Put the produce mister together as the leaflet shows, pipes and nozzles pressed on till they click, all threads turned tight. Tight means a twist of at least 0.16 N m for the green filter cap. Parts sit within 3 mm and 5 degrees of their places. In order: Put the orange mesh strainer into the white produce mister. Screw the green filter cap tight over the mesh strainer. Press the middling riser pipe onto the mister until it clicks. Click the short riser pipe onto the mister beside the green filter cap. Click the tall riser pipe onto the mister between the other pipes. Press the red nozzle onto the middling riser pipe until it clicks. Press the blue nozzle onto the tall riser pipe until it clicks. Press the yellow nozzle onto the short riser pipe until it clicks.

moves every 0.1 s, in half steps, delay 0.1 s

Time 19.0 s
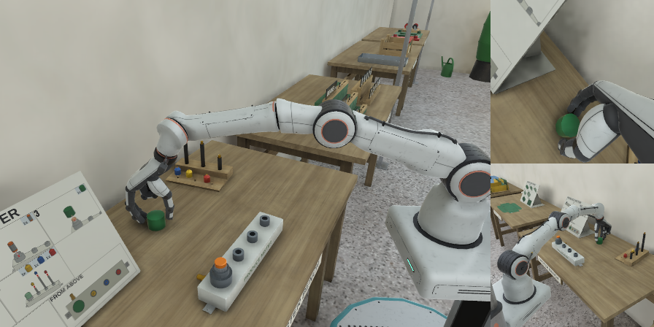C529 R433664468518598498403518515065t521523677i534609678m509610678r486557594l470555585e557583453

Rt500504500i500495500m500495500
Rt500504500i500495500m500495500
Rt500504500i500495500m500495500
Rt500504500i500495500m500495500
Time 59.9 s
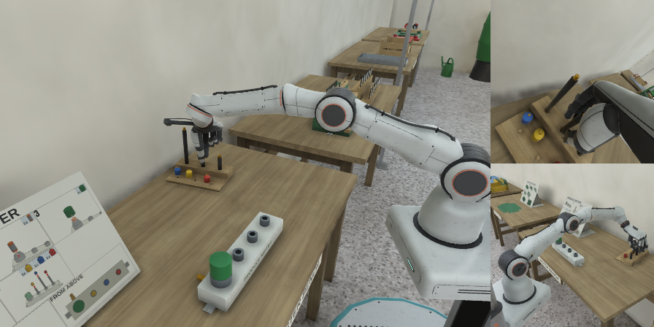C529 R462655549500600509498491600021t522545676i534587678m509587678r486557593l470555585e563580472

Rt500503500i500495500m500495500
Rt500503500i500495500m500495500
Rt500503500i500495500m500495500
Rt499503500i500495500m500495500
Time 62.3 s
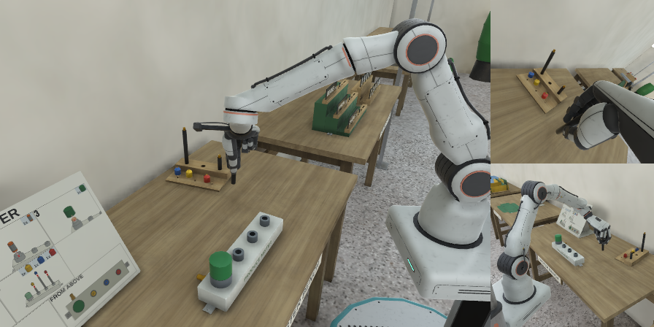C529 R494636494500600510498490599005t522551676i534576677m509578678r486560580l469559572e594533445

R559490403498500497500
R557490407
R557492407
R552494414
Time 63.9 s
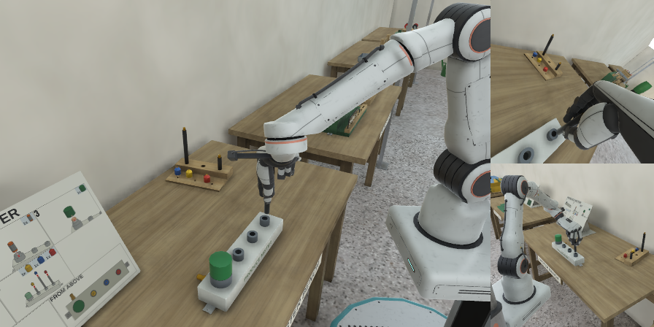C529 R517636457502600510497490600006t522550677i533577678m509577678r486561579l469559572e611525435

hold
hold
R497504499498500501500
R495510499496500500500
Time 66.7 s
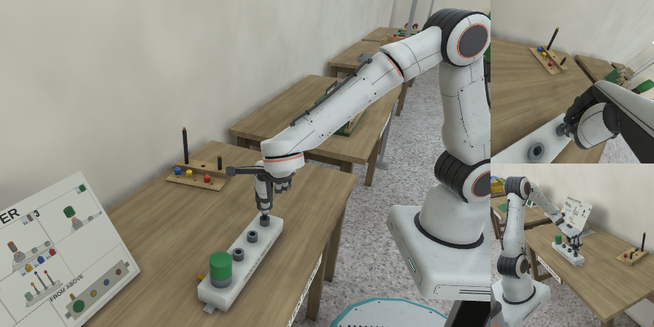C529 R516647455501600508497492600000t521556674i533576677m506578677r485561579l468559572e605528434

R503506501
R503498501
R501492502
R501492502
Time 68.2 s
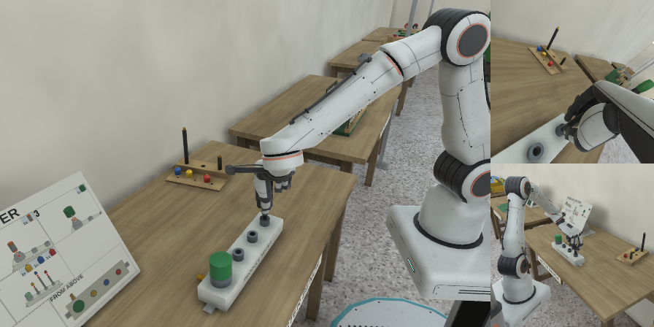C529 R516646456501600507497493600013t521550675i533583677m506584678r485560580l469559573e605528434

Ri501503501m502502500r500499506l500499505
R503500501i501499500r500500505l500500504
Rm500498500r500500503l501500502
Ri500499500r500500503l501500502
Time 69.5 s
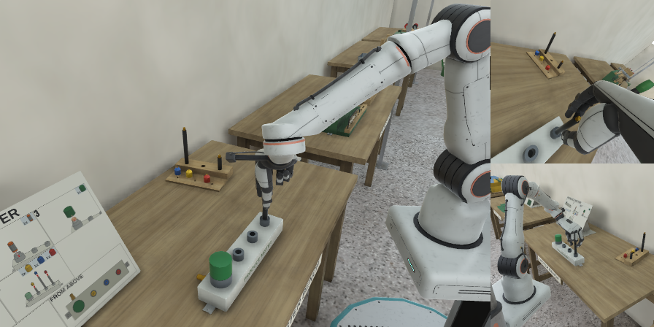C529 R516636455501600507497493600028t521541677i534591678m509591678r486557594l470556584e611525435

R491432524
R477452553
R467474577
R459488593
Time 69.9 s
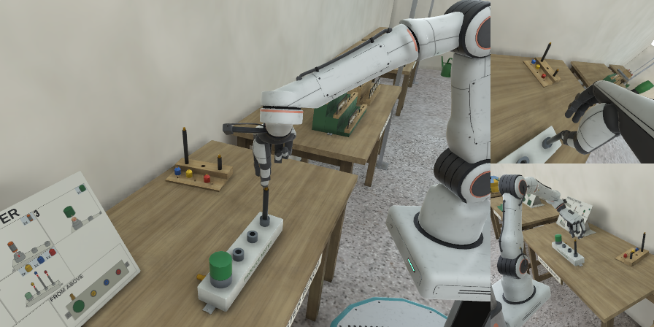C529 R514622461501600507497493600028t521541677i534591678m509591678r486557594l470556584e614524437

R457498601
R457504601
R456510600
R455512601503498501500
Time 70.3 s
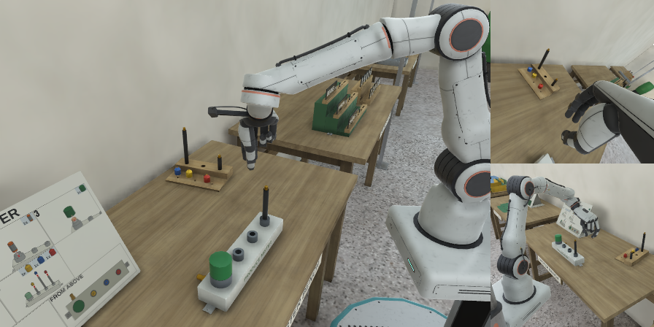C529 R504621481502600506497494600028t521541677i534591678m509591678r486557594l470556584e607527441

R455516598503496498500
R457518597502494496500
R455520598504492495500
R455522598503492494500
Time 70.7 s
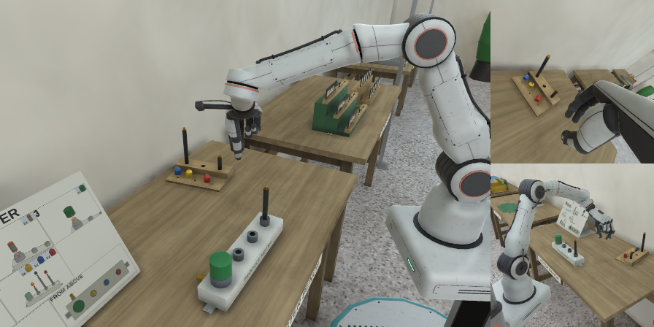C529 R495624502505600507495494600028t521541677i534591678m509591678r486557594l470556584e596532448

R454526596505490493500
R456528595505490493500
R457534592505492493500
R459538589504492495500
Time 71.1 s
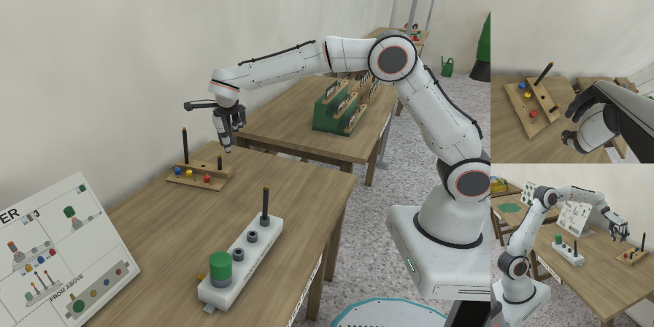C529 R485629524512599509487493599028t521541677i534591678m509591678r486557594l470556584e583543457

R466542576503494498500
R474544559503496501500
R482544536
R491538517504498502500
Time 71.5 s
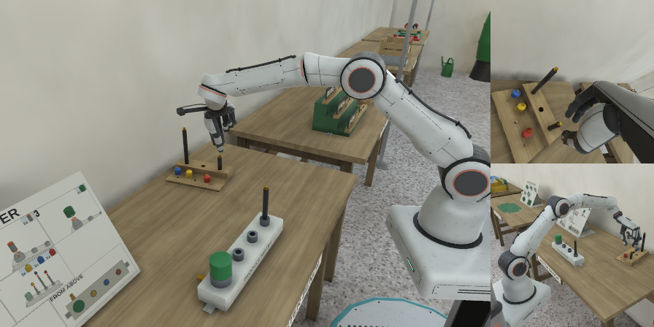C529 R478638540516598510483493598028t521541677i534591678m509591678r486557594l470556584e573557466

R498524504
R500510500
hold
hold
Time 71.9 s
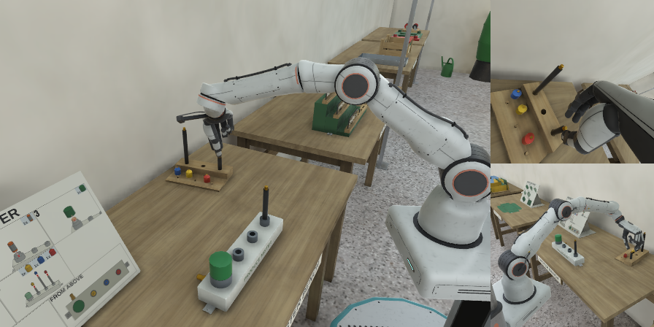C529 R477644543515598512482491598028t521541677i534591678m509591678r486557594l470556584e572559467

R501498497
hold
hold
R501498497
R500496496
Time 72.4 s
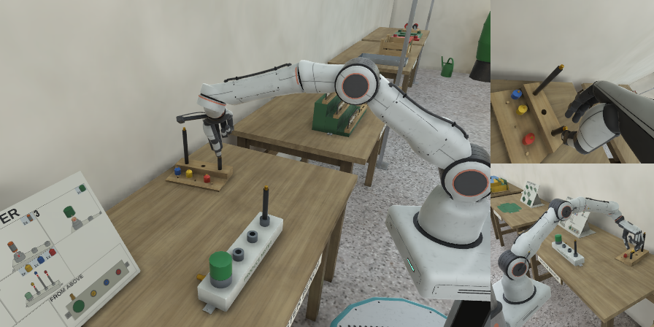C529 R476644543515598512482491598028t521541677i534591678m509591678r486557594l470556584e572559467

hold
R502498499
hold
R504500500
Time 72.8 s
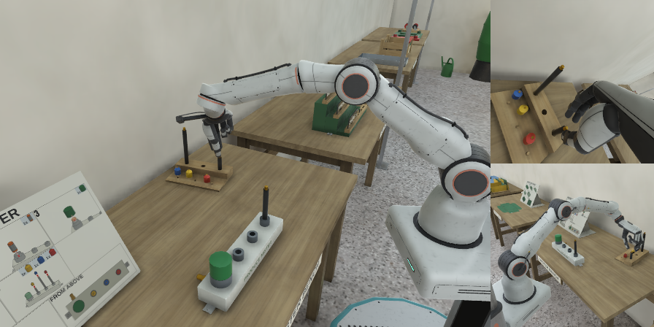C529 R476644543515598512482491598028t521541677i534591678m509591678r486557594l470556584e572559467

R510504501
R514514504
R511532503
R504546500
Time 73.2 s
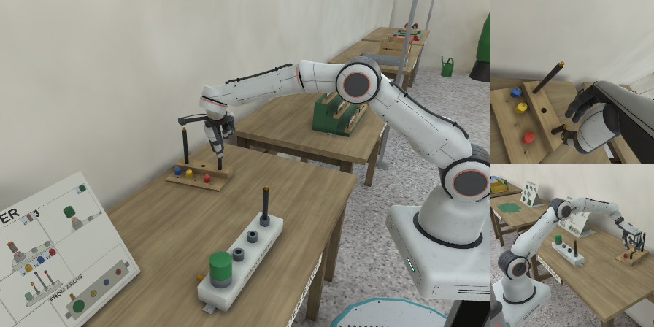C529 R478646543515598512482491598028t521541677i534591678m509591678r486557594l470556584e572559467

R502540499
R502524499t500503500i500497500m500498500
R502508499t500505500i500494500m500495500
R502506499t500505500
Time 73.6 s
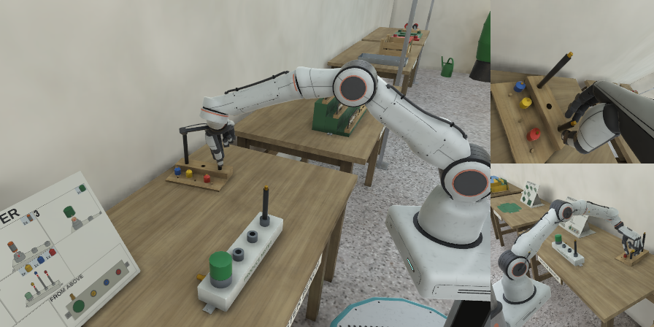C529 R478653543515598512482491598027t521542677i534590678m509591678r486557594l470556584e571561468

Rt500505500i500494500m500495500
Rt500505500i500494500m500495500
Rt500505500i500494500m500495500
Rt500505500i500494500m500495500
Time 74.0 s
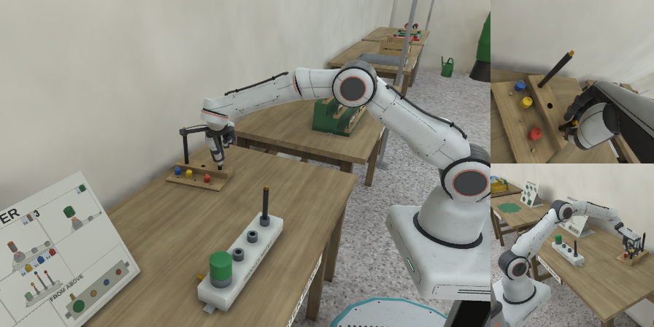C529 R478655543515598512482491598013t521549677i534582678m509584678r486557594l470556584e571561468

Rt500505500i500494500m500495500
Rt500502499i500498499m500499499
Rt501507497i499497498m500498498r500500498l500500499
Rt501512495i498496497m500496497r500500496l500500496
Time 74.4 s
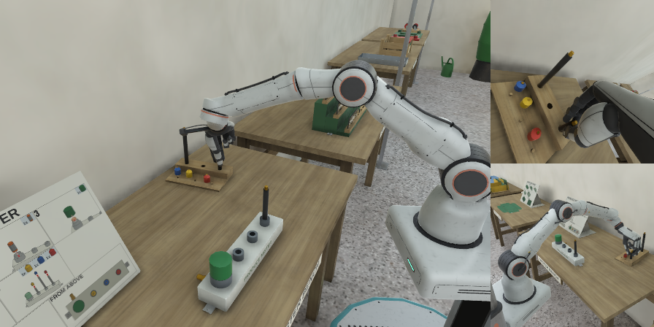C529 R478654543515598512482491598007t521551677i534577678m509581678r486557594l470556584e571561468

Rt501515495i498494497m500494497r500500496l501501496
Rt501513496r500500496l501501496
Rr500500496l501501497
R503496501r500501496l501501497
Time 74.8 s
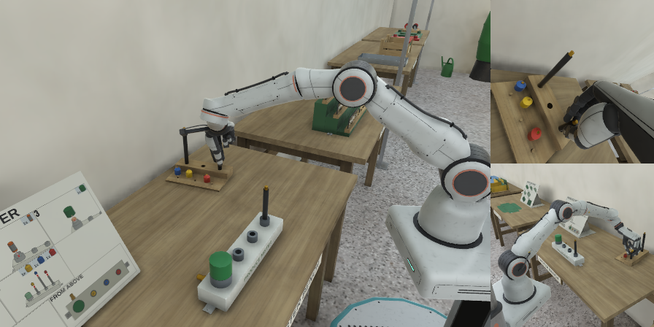C529 R478654543515598512482491598005t521553676i534578677m509581677r486557589l470557579e571561468

Rr500501496l500501497
hold
Rr500501496l500501497
hold
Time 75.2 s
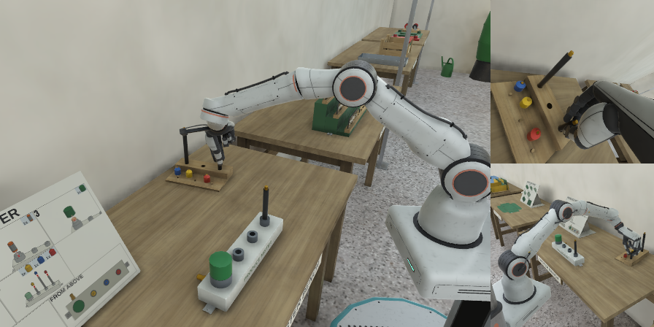C529 R478654543515598512482491598005t521553676i534578677m509581677r486558584l469558576e571561468

R502488499r500501497l500501497
R502472499r499501497
R502458496
R505452488r499502499
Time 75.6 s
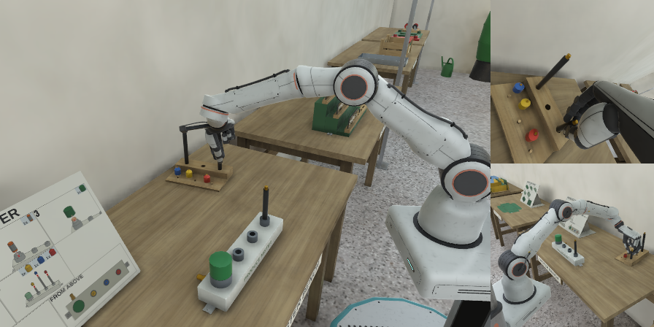C529 R478652543515598512482491598005t521553676i534578677m509581677r486559581l469559573e571560468

R508456463
R513468427
R515476403
R517480395501500497500
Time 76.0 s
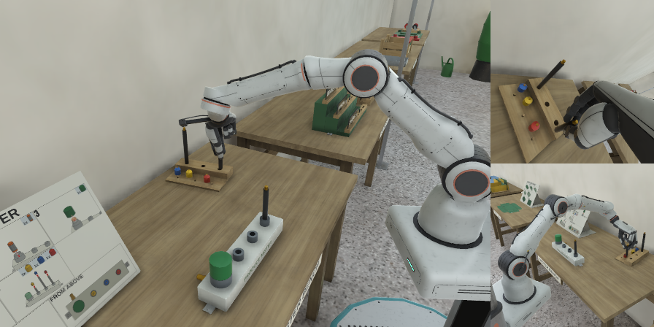C529 R480643533514598512482491598005t521553676i534578677m509581677r485560580l469559572e575554463

R517484395
R519486394
R519486394
R517486395
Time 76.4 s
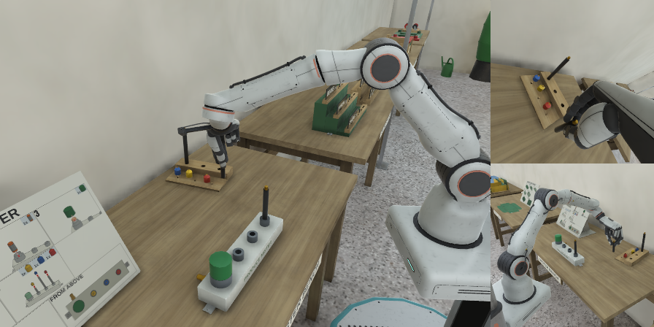C529 R483640510515598513482490598005t521553676i534578677m509581677r485560580l469559572e580545453

R517488395
R519488394498502497500
R519488394
R517488395
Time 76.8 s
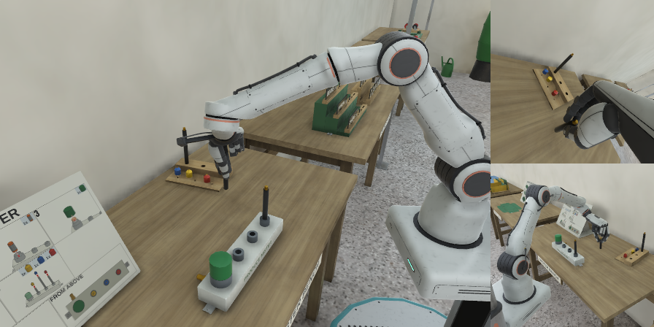C529 R487637487515598513483490598005t521553676i534578677m509581677r485560580l469559572e584541444

R517490395
R517490395
R519490394
R519490394
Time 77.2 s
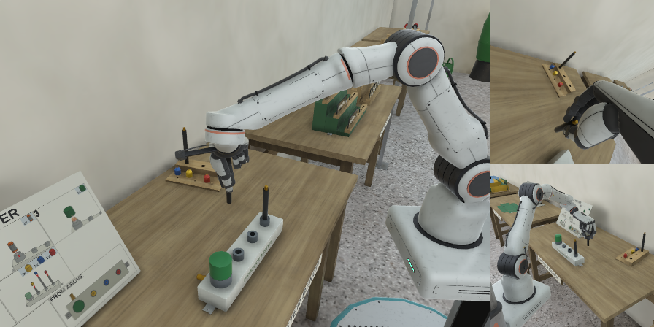C529 R490635464515598513483490598005t521553676i534578677m509581677r485560580l469559572e587538436

R518492397
R517492395
R518494397
R516494400
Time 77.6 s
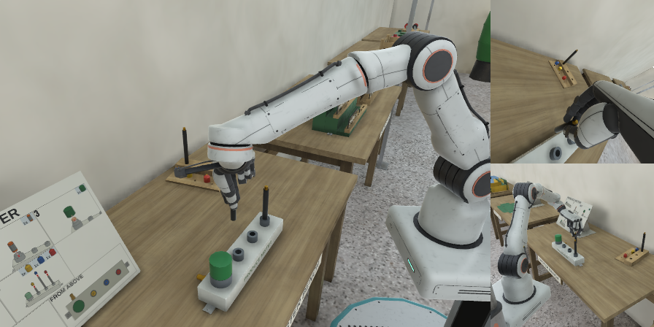C529 R493633444515598513483490598005t521553676i534578677m509581677r485560580l469559572e589538427

R515498410
R514502425
R511508447
R506514471
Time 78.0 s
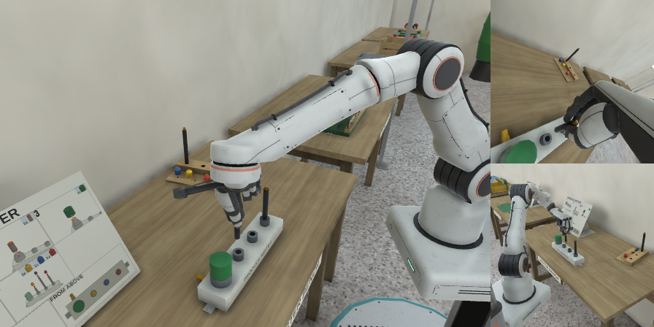C529 R496633423516598513483490598005t521553676i534578677m509581677r485560580l469559572e588540420

R503516489
R502508499
hold
hold
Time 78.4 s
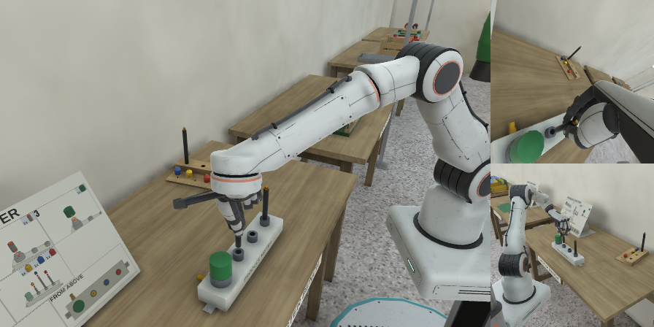C529 R497636421516598512483491598005t521553676i534578677m509581677r485560580l469559572e587541418

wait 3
R502498503
Ri499495498m499493497r500501499
R502498503
hold
